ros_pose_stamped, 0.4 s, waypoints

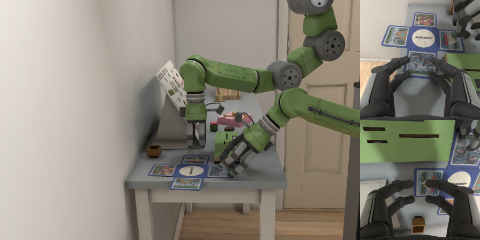R 479 -218 35, 4 9 -100, 42 90 10, 20, tips 18 -18 130, 18 18 131, -18 19 131, -18 -19 131. L 443 -66 28, 64 -30 -71, -42 -91 0, 42, tips 18 29 147, 18 -29 147, -18 -29 147, -18 30 147. Base. Camera 880 860 457, -29 -92 -27, -95 32 -5
right_pose: {position: {x: 0.4790, y: -0.2176, z: 0.0352}, orientation: {x: 0.213, y: 0.976, z: 0.047, w: 0.008}}
right_gripper: {position: 0.0201}
right_thumb: {thumb_x: 0.0184, thumb_y: -0.0180, thumb_z: 0.1305}
right_index: {index_x: 0.0184, index_y: 0.0180, index_z: 0.1305}
right_middle: {middle_x: -0.0184, middle_y: 0.0186, middle_z: 0.1306}
right_ring: {ring_x: -0.0184, ring_y: -0.0186, ring_z: 0.1307}
left_pose: {position: {x: 0.4425, y: -0.0657, z: 0.0284}, orientation: {x: 0.902, y: -0.197, z: 0.375, w: 0.083}}
left_gripper: {position: 0.0418}
left_thumb: {thumb_x: 0.0184, thumb_y: 0.0287, thumb_z: 0.1469}
left_index: {index_x: 0.0184, index_y: -0.0291, index_z: 0.1466}
left_middle: {middle_x: -0.0184, middle_y: -0.0291, middle_z: 0.1465}
left_ring: {ring_x: -0.0184, ring_y: 0.0296, ring_z: 0.1467}
base: {forward: 0.0000, left: 0.0000, turn_left: 0.000}

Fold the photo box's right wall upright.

right_pose: {position: {x: 0.4796, y: -0.2174, z: 0.0346}, orientation: {x: 0.213, y: 0.976, z: 0.047, w: 0.008}}
right_gripper: {position: 0.0203}
right_thumb: {thumb_x: 0.0184, thumb_y: -0.0184, thumb_z: 0.1310}
right_index: {index_x: 0.0184, index_y: 0.0178, index_z: 0.1304}
right_middle: {middle_x: -0.0184, middle_y: 0.0183, middle_z: 0.1305}
right_ring: {ring_x: -0.0184, ring_y: -0.0186, ring_z: 0.1304}
left_pose: {position: {x: 0.4547, y: -0.0755, z: 0.0339}, orientation: {x: 0.897, y: -0.224, z: 0.370, w: 0.092}}
left_gripper: {position: 0.0417}
left_index: {index_x: 0.0184, index_y: -0.0291, index_z: 0.1471}
left_middle: {middle_x: -0.0184, middle_y: -0.0297, middle_z: 0.1467}
left_ring: {ring_x: -0.0184, ring_y: 0.0290, ring_z: 0.1468}
base: {forward: 0.0002, left: -0.0001, turn_left: 0.000}
